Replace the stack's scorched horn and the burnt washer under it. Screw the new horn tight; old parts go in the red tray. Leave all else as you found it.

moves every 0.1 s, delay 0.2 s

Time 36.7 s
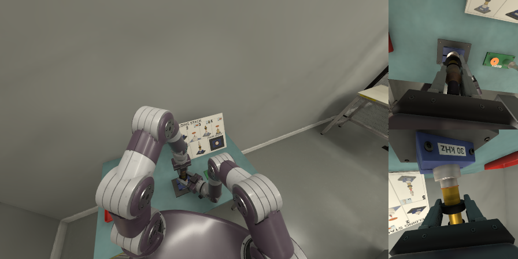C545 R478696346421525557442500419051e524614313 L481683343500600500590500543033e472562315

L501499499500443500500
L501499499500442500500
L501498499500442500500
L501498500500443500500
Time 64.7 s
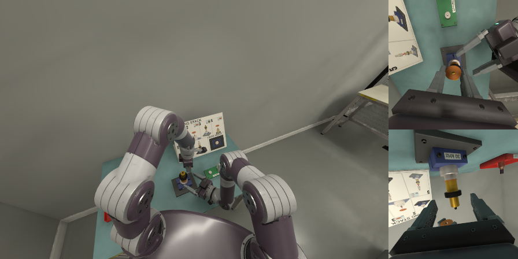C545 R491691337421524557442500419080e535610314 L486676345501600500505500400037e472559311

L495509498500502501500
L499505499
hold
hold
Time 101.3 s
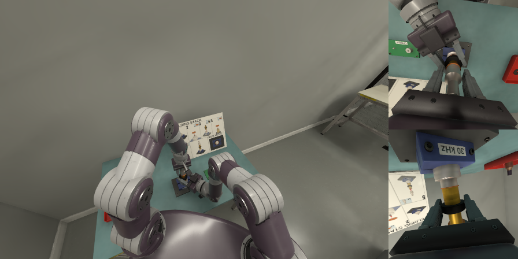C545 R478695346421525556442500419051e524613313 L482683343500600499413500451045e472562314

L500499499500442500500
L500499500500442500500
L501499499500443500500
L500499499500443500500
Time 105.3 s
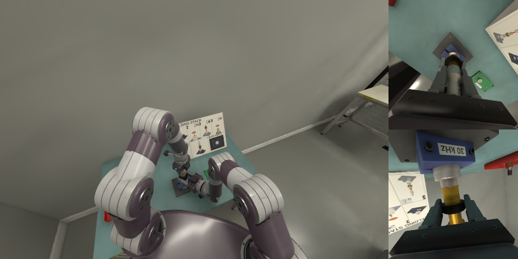C545 R478695346422525557441500419051e524613313 L482683343500600500572501570034e472562315

L501499499500528500500
L501499500500524500500
L501499500500521499500
L500499500500516500500
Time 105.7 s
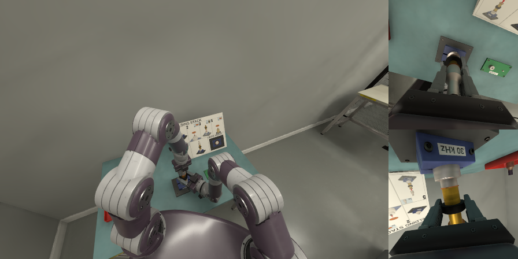C545 R478695346422525557441500419051e524613313 L482683343500600500591500542033e472562315

hold
hold
R500499500500499500529 L501499499500502500532
hold
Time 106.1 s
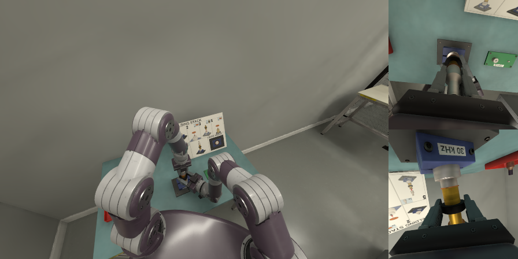C545 R478695346422525557441500419051e524613313 L482683343500600499595501531033e472562315

hold
hold
R501499497 L500498498
R504498495 L500494499
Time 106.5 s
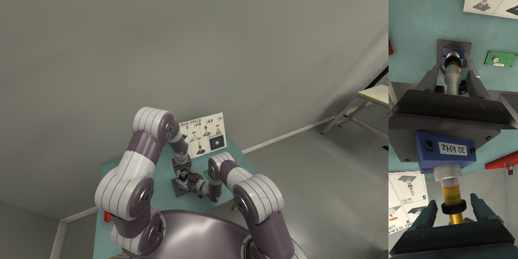C545 R478695346421525557441500419080e524612313 L482683343500600499596501529065e472562314

R509496492 L500487499
R518494487 L500474498
R527492480 L501463498
R533489476 L501456498
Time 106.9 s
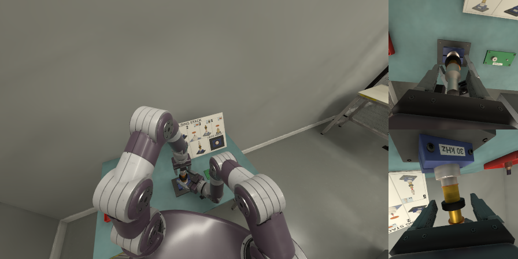C545 R482694343422525557441500419080e527611313 L482678343500600500596500529065e471558310

R536488473 L499452498500500500500
R535488474 L488454499
R530489478 L476460501
R521492484 L467473502
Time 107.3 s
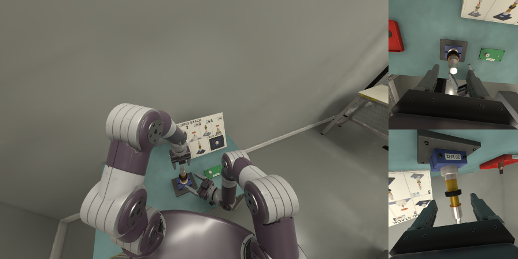C545 R497689332422525557441500419080e540608314 L478657343500600500596500529065e466549299

R512495490 L464484502
R506498495 L470492502
L480496501
L491498500
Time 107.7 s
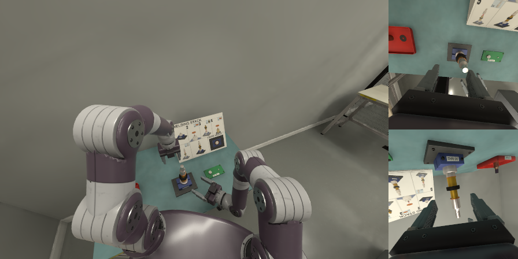C545 R502687328422525557441500419080e548607313 L467651345501600500596499529065e460546294

hold
hold
hold
hold
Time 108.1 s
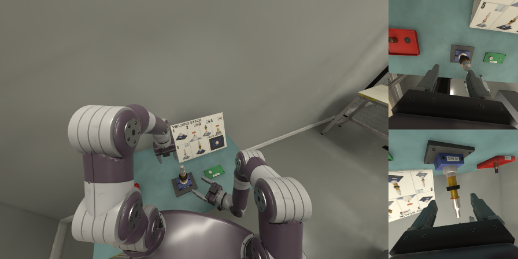C545 R502687328421525557441500419080e548607313 L464651345500600500596500529065e459546293

hold
hold
hold
hold
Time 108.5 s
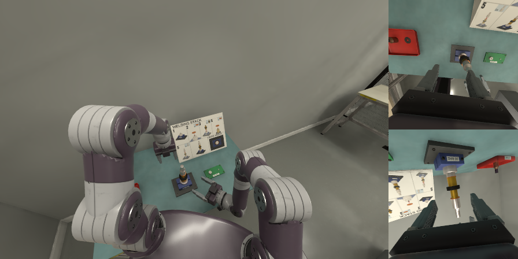C545 R502687328421525557441500419080e548607313 L464651345500600500596500529065e459546294

hold
hold
hold
hold
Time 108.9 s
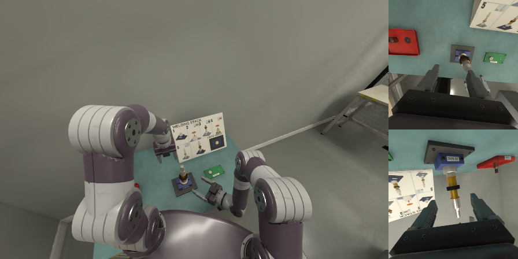C545 R502687328421525557441500419080e548607313 L464651345500600500596500529065e459546294

done
